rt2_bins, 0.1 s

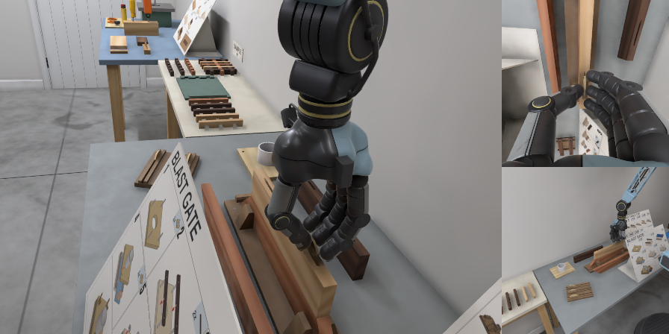R 607 189 966, 10 3 -99, 98 19 10, 1, tips 0 -15 176, 30 10 178, 0 10 178, -30 8 178. Camera 454 -214 1305, 12 86 -50, 99 -10 8

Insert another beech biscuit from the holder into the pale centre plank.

0 128 128 127 128 128 128 254 128 128 128 128 128 128 128 128 128 128 128 128
